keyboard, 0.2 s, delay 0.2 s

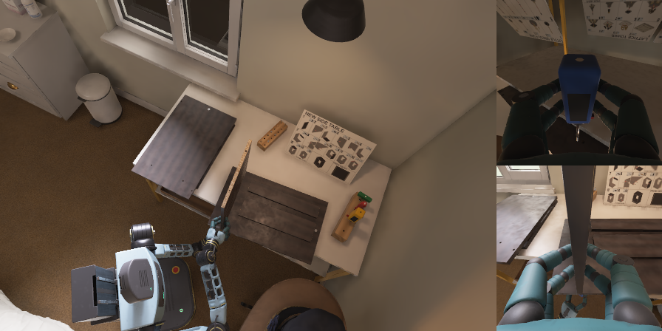R 3 1562 388, 31 42 85, 94 0 -34, 7, tips 18 -11 130, 19 12 131, -19 12 131, -19 -12 130. L 28 1939 434, 80 -26 54, -56 0 83, 34, tips 19 25 131, 19 -26 130, -19 -26 131, -19 24 131. Base. Camera 2448, 7 91 40, 100 -8 0

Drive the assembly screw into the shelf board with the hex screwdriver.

R> x7 L> x15
